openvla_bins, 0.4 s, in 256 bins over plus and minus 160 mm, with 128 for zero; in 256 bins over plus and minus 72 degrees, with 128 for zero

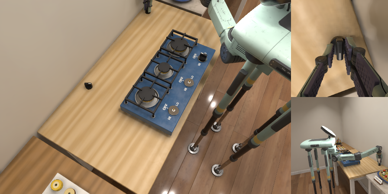R 17 -587 1435, -5 47 88, -57 -74 36, 20. Base. Camera 983, 0 -50 -87

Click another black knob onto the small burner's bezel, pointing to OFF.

128 128 128 128 128 128 0 128 128 128
